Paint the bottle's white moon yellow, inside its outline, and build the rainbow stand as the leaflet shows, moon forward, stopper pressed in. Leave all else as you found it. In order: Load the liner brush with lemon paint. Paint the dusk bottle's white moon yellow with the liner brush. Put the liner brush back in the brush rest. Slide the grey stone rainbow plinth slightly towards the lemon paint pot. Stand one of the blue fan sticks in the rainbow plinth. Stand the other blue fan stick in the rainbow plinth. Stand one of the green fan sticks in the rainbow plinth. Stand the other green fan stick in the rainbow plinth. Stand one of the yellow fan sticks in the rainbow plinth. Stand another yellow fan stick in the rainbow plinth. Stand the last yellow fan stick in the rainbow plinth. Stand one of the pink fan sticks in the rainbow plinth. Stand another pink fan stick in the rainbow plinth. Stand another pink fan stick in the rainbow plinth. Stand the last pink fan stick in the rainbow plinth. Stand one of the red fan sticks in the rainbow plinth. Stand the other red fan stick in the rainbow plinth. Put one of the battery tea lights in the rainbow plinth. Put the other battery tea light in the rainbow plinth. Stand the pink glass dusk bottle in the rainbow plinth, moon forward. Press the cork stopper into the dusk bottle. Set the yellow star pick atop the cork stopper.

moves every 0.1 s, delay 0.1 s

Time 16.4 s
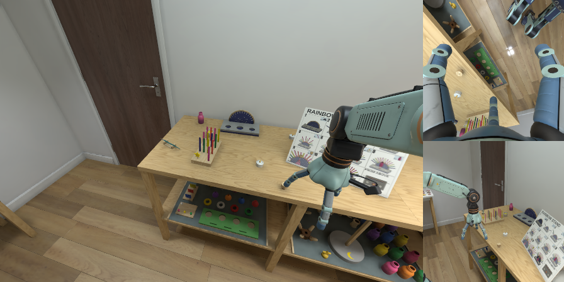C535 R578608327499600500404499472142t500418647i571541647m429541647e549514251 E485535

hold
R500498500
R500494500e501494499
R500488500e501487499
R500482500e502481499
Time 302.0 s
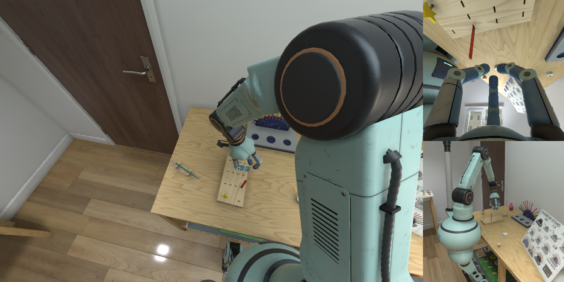C557 R540651315544587477579475556016t500484646i513508647m487508646e535526283 E512557

hold
hold
R500500500
hold
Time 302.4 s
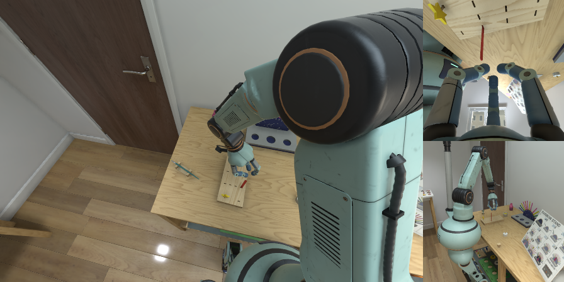C557 R539652311543587476580475554016t500484646i513508647m487508646e535526282 E512557

hold
hold
hold
R498504494500493500500
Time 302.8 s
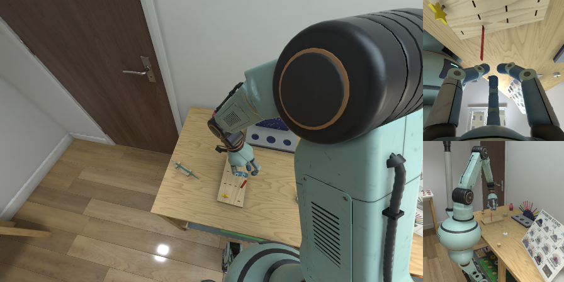C557 R539652311543587475580476554016t500484646i513508647m487508646e535526282 E512557

R496508488500486500500
R495510486500483500500
R495511487500485500500
R497514492500490500500
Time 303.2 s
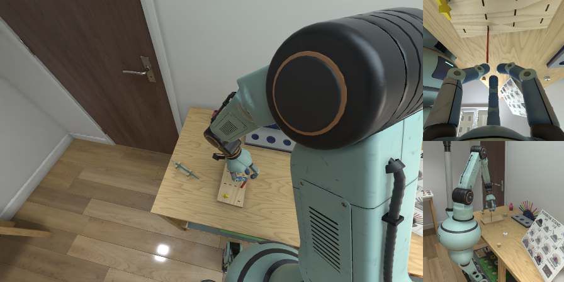C557 R537654307547587483570476567016t500484646i513508647m487508646e532525280 E512557

R499515497500496500500
R499510500
hold
R500500500500500500500
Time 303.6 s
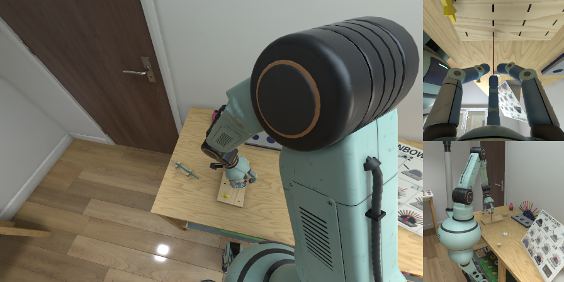C557 R537659305548587487564475573016t500484646i513508647m487508646e529527281 E512557

Rt500504500i496497500m504498500
hold
Rt500504500i495497500m504498500
Rt500504501i495497500m504497500
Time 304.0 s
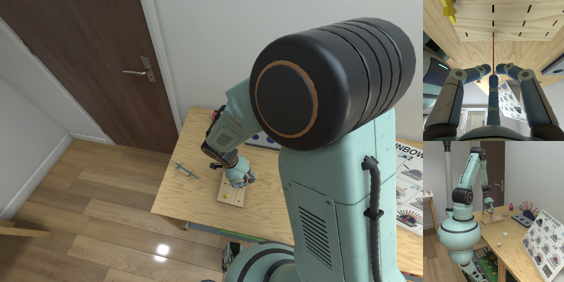C557 R537660305548587487564475573010t500487646i511506647m489507646e529527281 E512557

Rt500504500i495497499m504497500
Rt500505500i495497500m504497500
Rt500501499i498499499m502499499
Rt500502499i496498498m503499498
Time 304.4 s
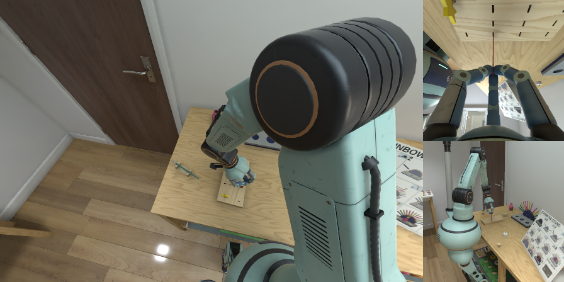C557 R537660305548587487564475573002t500490647i507504647m492504647e529527281 E512557

hold
Ri497498498
hold
hold
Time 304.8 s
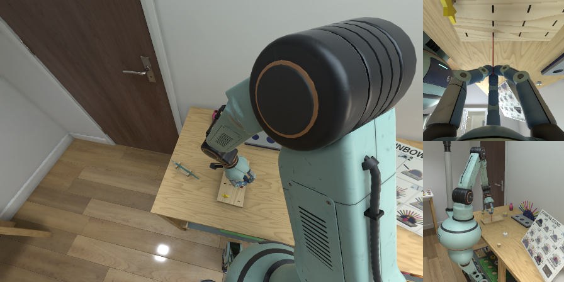C557 R537660305548587487564475573002t500490647i507504647m492504647e529527281 E512557

hold
R500492500
R501483500
R501481499
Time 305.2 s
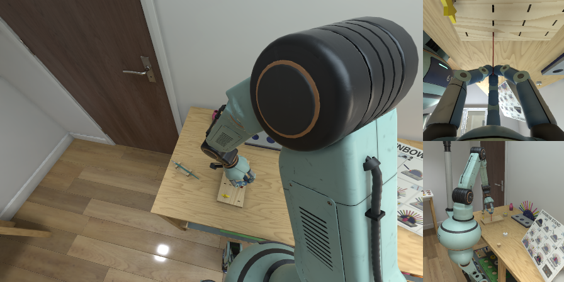C557 R537658305548587487564475573002t500490647i507504647m492504647e529526280 E512557

R501484499
R501491500
hold
R500500500
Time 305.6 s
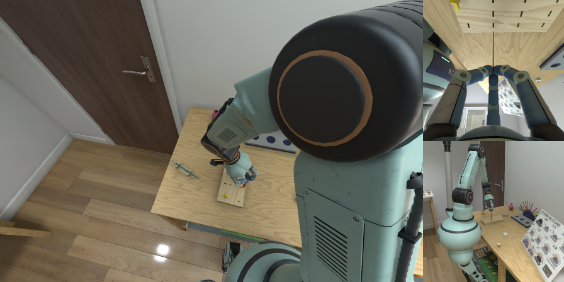C557 R537652305548587487564475573002t500490647i507504647m492504647e532522276 E512557

hold
hold
hold
hold
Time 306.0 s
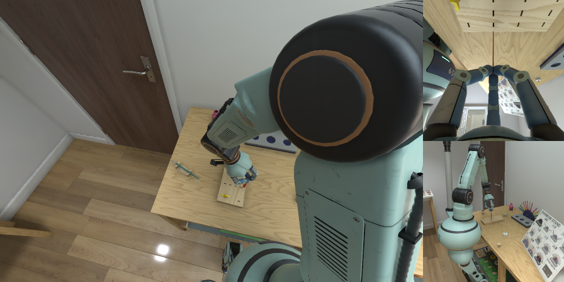C557 R537652305548587487564475573002t500490647i507504647m492504647e532522276 E512557

hold
hold
R508496509500500501500
R518492520501499503500
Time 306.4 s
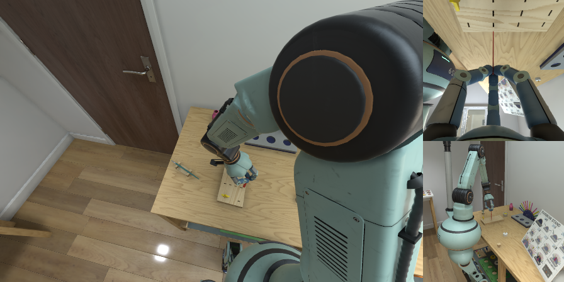C557 R537652305548587487564475573002t500490647i507504647m492504647e532522276 E512557

R529489530501499505500
R537487538501500506500
R541487542502500506500i497497498
R542486545502499506500
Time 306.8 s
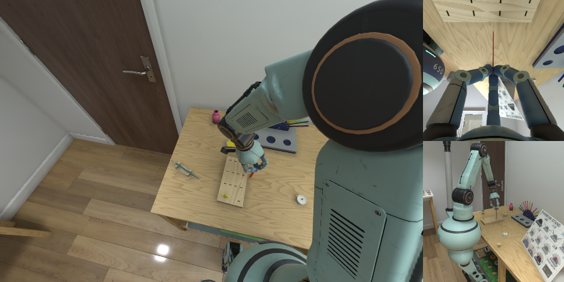C557 R548648317542590488565479573002t500490647i507504647m492504647e541521277 E512557

R542487545502499506500
R542488544502499506500
R543489545502499507500
R542490545502499507500
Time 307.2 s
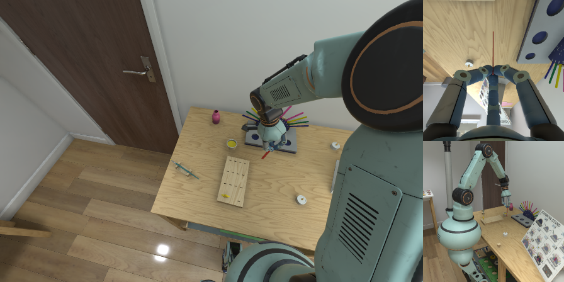C557 R566642336533594490567484573002t500490647i507504647m492504647e552522281 E512557

R542491545503499506500
R542491545503499506500
R542491545503499506500
R542491544502499507500
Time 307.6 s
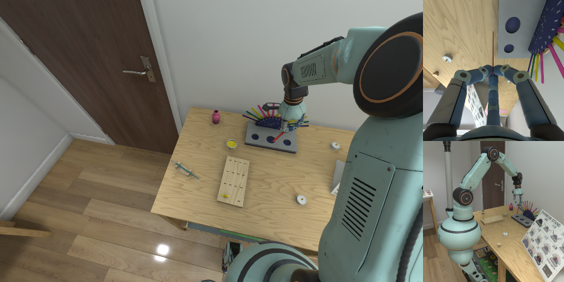C557 R583638356522597493567490573002t500490647i507504647m492504647e563528289 E512557

R540492542502499506500
R537492540503499506500
R529494531502499505500
R519496520
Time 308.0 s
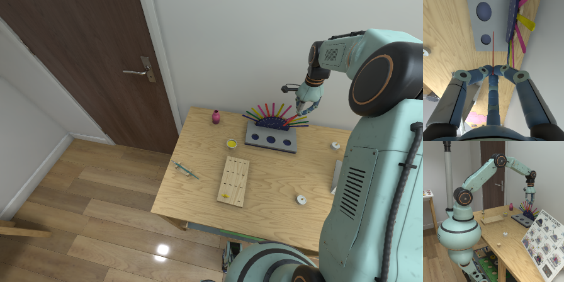C557 R600635375512599496567495574002t500490647i507504647m492504646e573541298 E512557

R510498510501500501500
hold
hold
hold
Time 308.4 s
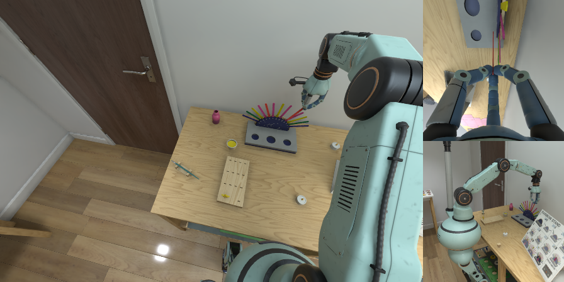C557 R605633380509600497567496574002t500490647i507504647m492504646e577547302 E512557

hold
hold
hold
hold
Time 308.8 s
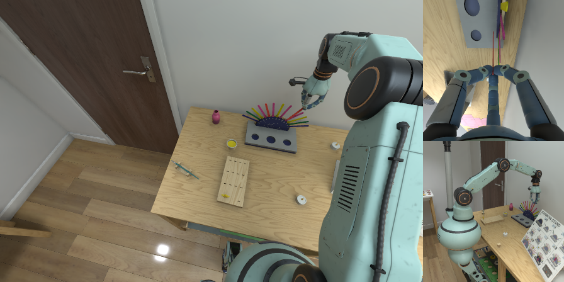C557 R605633380510599497567496574002t500490647i507504647m492504646e577547302 E512557

R499503506501500502500
R498506511501500504500
R498508510
R499507507
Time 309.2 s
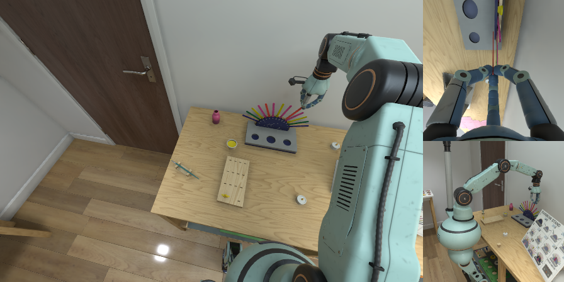C557 R605634382508600498567496574002t500490647i507504647m492504646e578550303 E512557

R498505504
R499503504
R500502503
R500503502
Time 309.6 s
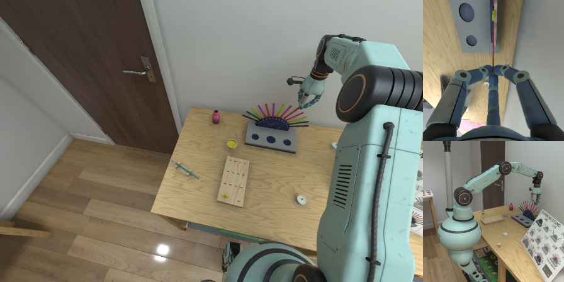C557 R604637385506600498567498574002t500490647i507504647m492504646e578553305 E512557

R499502502
R499502501
R499503500t500503498m501499499
R498505500
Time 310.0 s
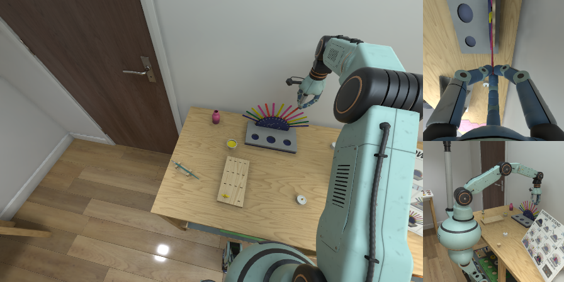C557 R604638386506600498567498574002t500490647i507504647m492504646e578554306 E512557

R497507500
R496508499
R495509499
R496508500
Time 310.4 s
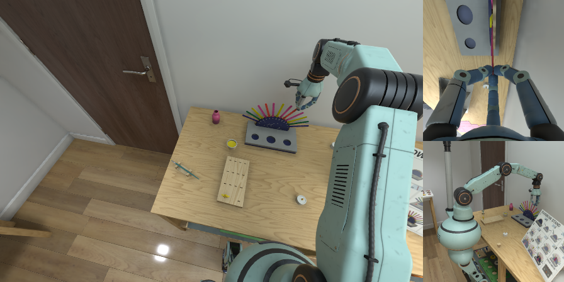C557 R603641386506600498567498574002t500491646i507504647m492504646e577554306 E512557

R498505500
hold
hold
hold
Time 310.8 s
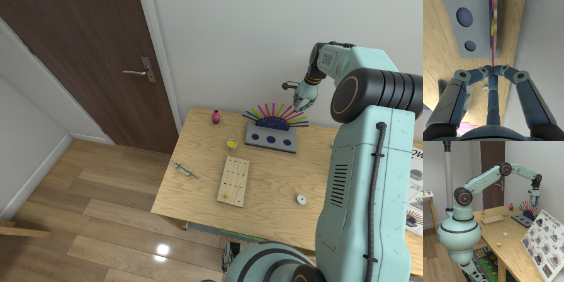C557 R602643386506600498567497574002t500491646i507504647m492504646e577555306 E512557

hold
hold
hold
hold
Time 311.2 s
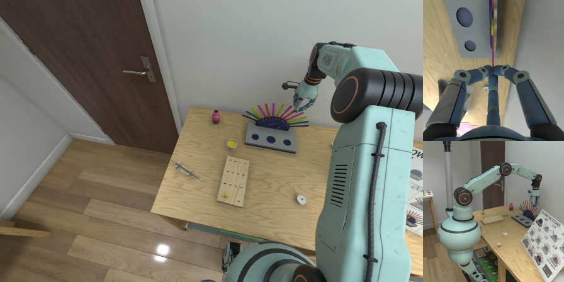C557 R602643386506600498567497574002t500491646i507504647m492504646e577555306 E512557

hold
hold
Rt500501500i498498499m501500500
Rt500501500i500499500m501500500
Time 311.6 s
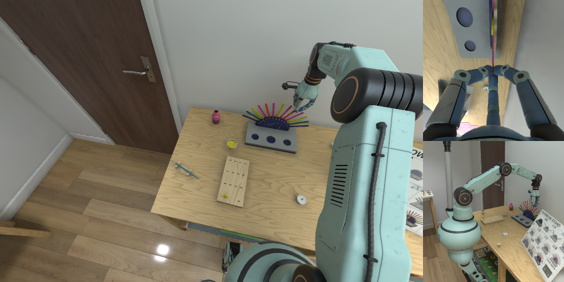C557 R602643386506600498567497574002t500491646i507504647m492504646e577555306 E512557

Rt500498500i502501500m498501500
Rt500496500i504502500m496502500
Rt500493500i507504500m494503500
Rt500495500i506504500
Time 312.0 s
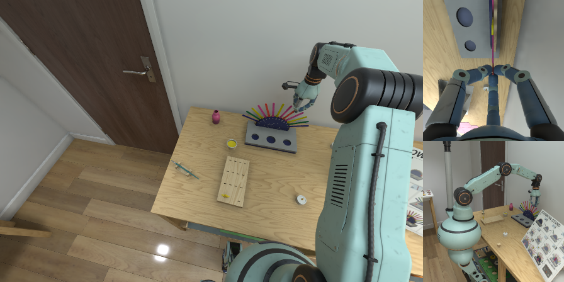C557 R602643386506600498567497574005t500488647i508505647m491505646e577555306 E512557

Rt500498500m497502500
hold
R501496500
R504487499
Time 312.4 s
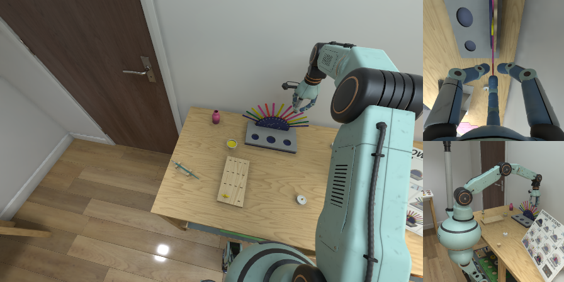C557 R602643386506600498567497574016t500484647i514508647m486507646e577555306 E512557

R511482497t500489500i509505500m491506500
R521485494500500501500t500483500i514508500m485509500
R533495491m487508500
R545505486500499501500
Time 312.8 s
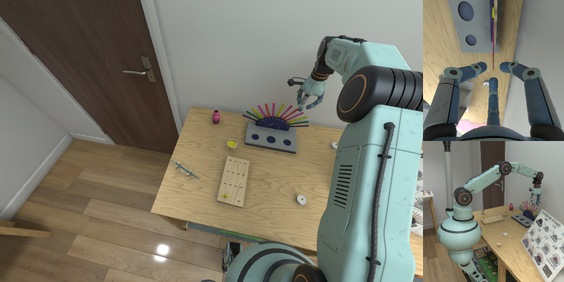C557 R607637384506600498567498574033t500475647i521512647m479512646e579553305 E512557

R551515482501499501500
R550523480501499502500
R547529479
R545533480500499501500
